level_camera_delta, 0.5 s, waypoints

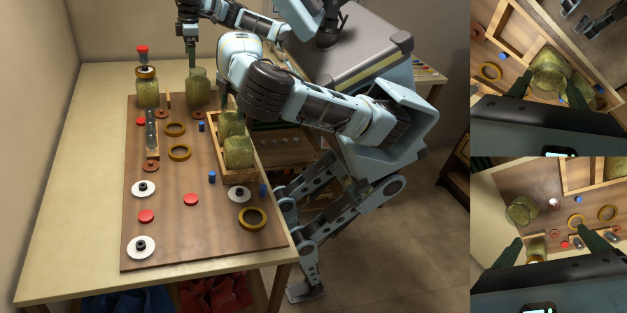R -128 494 1118, 0 100 0, 21 0 -98, 110. L 21 571 907, -1 100 -1, 66 0 -76, 66. Base. Camera 735, 3 64 77, 100 -5 0

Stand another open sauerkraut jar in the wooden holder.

R500500500 L500514500500500500486 B500500500
